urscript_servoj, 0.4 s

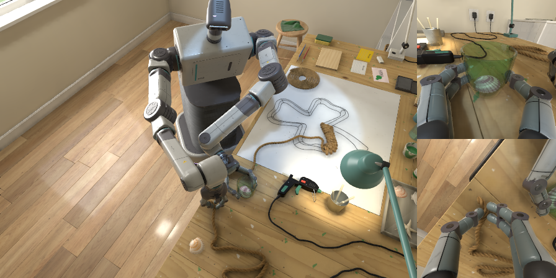R joints 110 14 -56 32 -121 102 101, 842 -197 29, 1 1 -100, -4 100 1, 4, tips 0 -13 147, 12 8 148, -12 8 147. L joints 125 -11 -116 67 -149 88 21, 816 -65 28, 93 34 -17, 34 -94 0, 62, tips 0 42 146, 12 -40 146, -12 -36 146. Torso joints 54. Camera 1262 -301 945, -62 14 -77, 26 96 -4
servoj([1.9172, 0.2471, -0.9728, 0.5600, -2.1138, 1.7750, 1.7601]) # right
rq_move(247) # right
set_thumb([0.000, -0.013, 0.147]) # right
set_index([0.012, 0.008, 0.148]) # right
set_middle([-0.012, 0.008, 0.147]) # right
servoj([2.1740, -0.1972, -2.0261, 1.1638, -2.6037, 1.5384, 0.3695]) # left
rq_move(129) # left
set_thumb([0.000, 0.042, 0.146]) # left
set_index([0.012, -0.040, 0.146]) # left
set_middle([-0.012, -0.036, 0.146]) # left
set_torso([0.054])

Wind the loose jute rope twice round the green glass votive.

servoj([1.9534, 0.2706, -0.9820, 0.6160, -2.0859, 1.7956, 1.4794]) # right
rq_move(255) # right
set_thumb([0.000, -0.004, 0.144]) # right
set_index([0.012, 0.002, 0.146]) # right
set_middle([-0.012, 0.002, 0.145]) # right
servoj([2.1735, -0.1967, -2.0261, 1.1643, -2.6042, 1.5385, 0.3708]) # left
rq_move(160) # left
set_thumb([0.000, 0.025, 0.143]) # left
set_index([0.012, -0.027, 0.145]) # left
set_middle([-0.012, -0.022, 0.144]) # left
